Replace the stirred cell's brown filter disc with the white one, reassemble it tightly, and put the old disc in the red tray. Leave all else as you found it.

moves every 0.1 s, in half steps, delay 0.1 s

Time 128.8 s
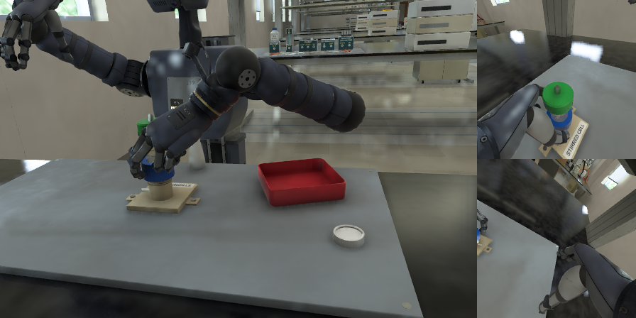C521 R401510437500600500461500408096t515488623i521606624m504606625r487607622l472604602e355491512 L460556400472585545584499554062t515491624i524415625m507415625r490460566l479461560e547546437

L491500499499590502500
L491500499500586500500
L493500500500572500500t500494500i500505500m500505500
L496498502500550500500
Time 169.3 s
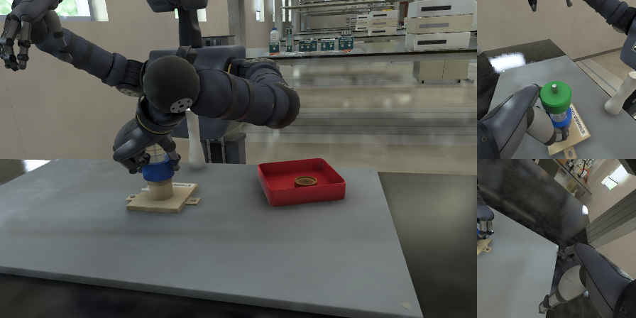C521 R401510438500600500461500408096t515488623i521606624m504606625r487607622l472604602e355491512 L460557401514586549596500473054t515487624i524419625m506419625r490457556l478458551e517539429

Lt500506500i500497500m500495500r500500503l501502502
Lt500504500m501498500r500501504l501503503
L500498500500498500500t500502500r500502507l500501504
L503498499500486500500r500501504l500501503e524498500
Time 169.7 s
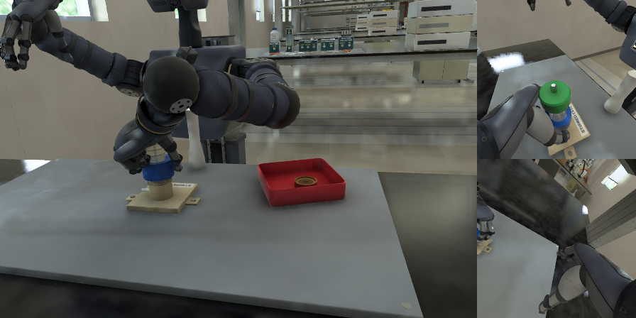C521 R401510438500600500461500408096t515488623i521606624m504606625r487607622l472604602e355491512 L460557401514586549596500473062t515492624i524415625m506414625r490458559l479461553e517539429

L503500499500472500500r499499503
L507500500502448501500r500500502l500500502
L510500500502428501500r500500502l500500502
L512498501502414501500
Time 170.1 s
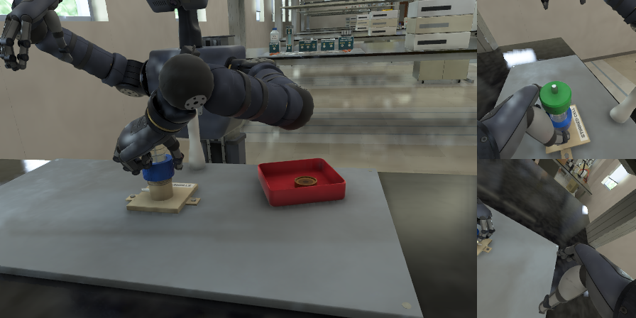C521 R400510438500600500461500408096t515488623i521606624m504606625r487607622l472604602e355491512 L459557401503586551600500494062t515492624i524415625m507415625r490458563l478461556e528541431

L509498504501410503500r500501501l501500502e623512547
L508498506501408503500r500501501e612496552
L507498507502408501500l500500502
L504498508502412501500r500500501l500500501
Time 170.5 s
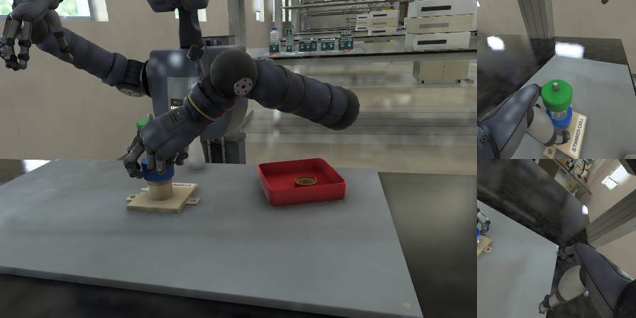C521 R401510438500600500461500408096t515488623i521606624m504606625r487607622l472604602e355491512 L461556400467586539577500564062t515492624i524415625m507415625r490459565l479461559e558543443

L502500508502416501500r500500501
L502500508502418501500
L499498509502418501500t500499500i500502500
L499498509502416501500t500495500i500506500m500505500
